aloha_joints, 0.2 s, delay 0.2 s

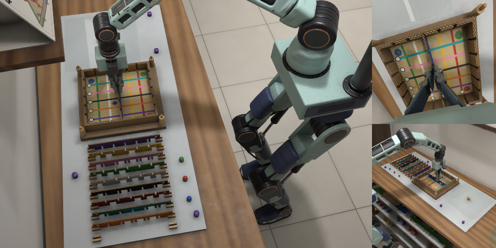R joints 29 60 25 71 -27 55 -86, 627 -160 69, 0 0 -100, -100 5 0, 3. Torso joints 382. Base. Camera 602 793 1231, -12 -54 -83, -97 22 0
[0.507, 1.054, 0.441, 1.236, -0.475, 0.952, -1.506, 0.02, 0.382, 0.000, 0.000, 0.000]

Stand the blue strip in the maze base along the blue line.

[0.505, 1.062, 0.439, 1.233, -0.477, 0.946, -1.506, 0.00, 0.382, 0.000, 0.000, 0.000]
